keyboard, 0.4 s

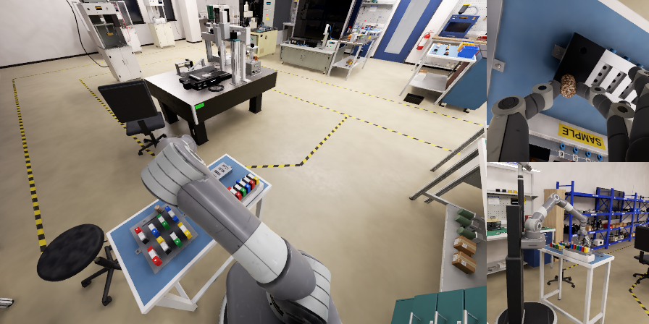R -254 730 533, 0 100 0, 35 0 94, 18, tips 0 -22 176, 30 95 176, 0 20 177, -30 95 177. Base. Camera 810, 0 72 70, 100 0 0

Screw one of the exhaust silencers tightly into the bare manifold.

> e46 x15
